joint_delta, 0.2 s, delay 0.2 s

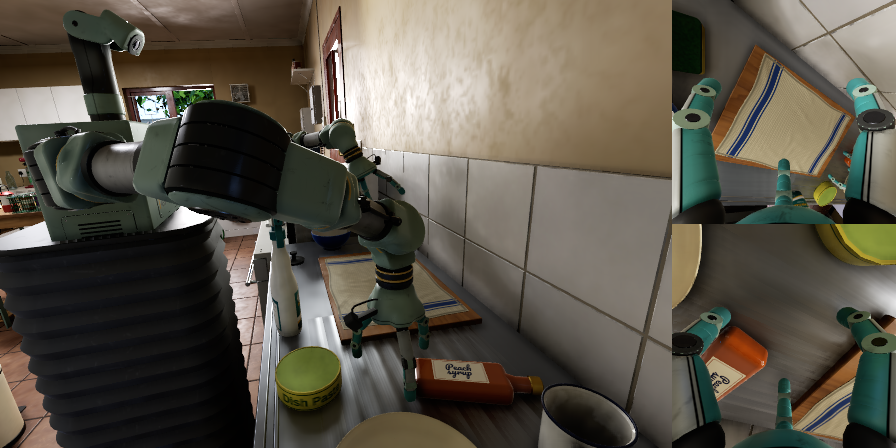R joints 96 51 -122 92 -108 74 117, 507 -356 24, 1 0 -100, 15 99 0, 128, tips 0 -73 147, 62 36 147, -62 36 147. L joints 90 30 -83 80 -125 85 -6, 665 124 197, 37 -23 -90, 76 -48 44, 142, tips 0 82 147, 71 -41 147, -71 -41 147. Torso joints 435. Base. Camera 316 -786 407, 22 94 -27, 97 -24 -7

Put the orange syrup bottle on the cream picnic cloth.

R548505493504518538480503t500499500i502501500m498501500 L498500500501499498501500 T502 B500500500
